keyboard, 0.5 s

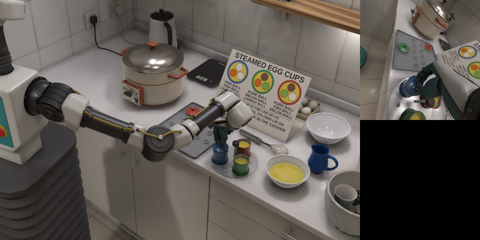R 160 1146 1424, 0 100 0, -34 0 94, 6, tips 16 37 123, 24 58 125, 6 58 124, -10 43 56, -22 42 51. Base. Camera 1236, 0 59 81, 100 0 0

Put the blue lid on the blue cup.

> f8 x6
